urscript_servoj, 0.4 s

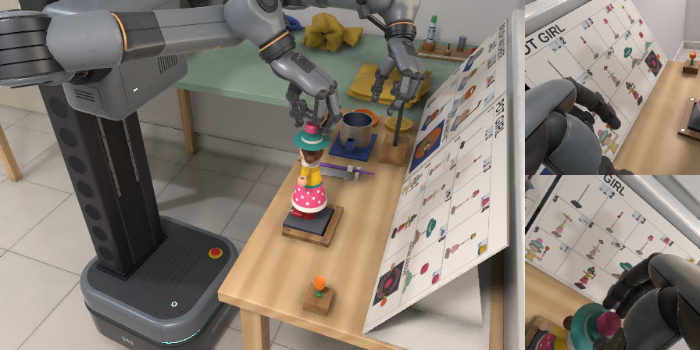R joints 105 71 -88 125 73 -72 82, 562 -92 242, 0 -1 -100, 100 -2 0, 32, tips 16 23 123, 26 71 125, 6 71 125, -13 40 67. L joints 65 62 -49 92 103 -62 10, 640 132 191, -23 -31 -92, -81 59 0, 30, tips 17 -14 124, 26 -78 125, 6 -44 75, -13 -41 66. Torso joints 513. Base. Camera 836 -779 680, -39 70 -60, 88 47 -3
servoj([1.8245, 1.2394, -1.5424, 2.1825, 1.2723, -1.2573, 1.4299]) # right
rq_move(170) # right
set_thumb([0.016, 0.023, 0.123]) # right
set_index([0.026, 0.071, 0.125]) # right
set_middle([0.006, 0.071, 0.125]) # right
set_ring([-0.013, 0.040, 0.067]) # right
servoj([1.1400, 1.0882, -0.8523, 1.6057, 1.7956, -1.0900, 0.1822]) # left
rq_move(175) # left
set_thumb([0.017, -0.014, 0.124]) # left
set_index([0.026, -0.078, 0.125]) # left
set_middle([0.006, -0.044, 0.075]) # left
set_ring([-0.013, -0.041, 0.066]) # left
set_torso([0.513])
set_base([0.000, 0.000, 0.0000])

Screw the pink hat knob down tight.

servoj([1.7266, 1.3504, -1.4346, 2.0773, 1.7028, -0.8985, 0.3672]) # right
rq_move(169) # right
set_thumb([0.016, 0.022, 0.123]) # right
set_index([0.025, 0.071, 0.125]) # right
set_middle([0.006, 0.071, 0.124]) # right
set_ring([-0.013, 0.040, 0.066]) # right
servoj([1.1423, 1.0878, -0.8520, 1.6038, 1.7962, -1.0927, 0.1826]) # left
rq_move(174) # left
set_index([0.027, -0.078, 0.125]) # left
set_torso([0.512])
set_base([0.000, 0.000, 0.0002])
